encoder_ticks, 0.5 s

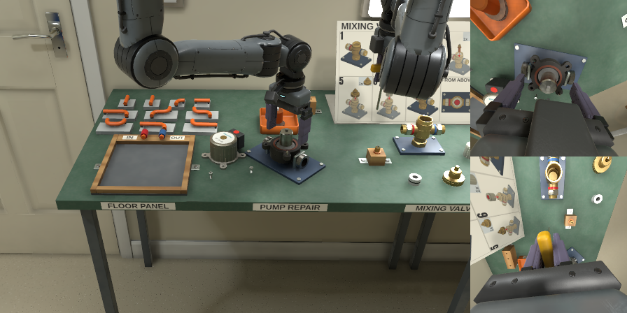R joints -17 -8 15 117 -21 -99 -95, 321 -280 198, 0 0 -100, -99 -17 0, 21. L joints -4 6 -54 91 -7 -83 15, 239 -34 93, 0 -1 -100, -71 -71 0, 94. Torso joints 691. Base. Camera -767 89 701, 83 1 -56, 1 -100 0
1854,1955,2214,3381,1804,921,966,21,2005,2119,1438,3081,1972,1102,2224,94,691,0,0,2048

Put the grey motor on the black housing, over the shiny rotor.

1854,1955,2214,3381,1803,921,967,15,1951,2158,1514,3193,1946,1052,2181,94,691,0,0,2048
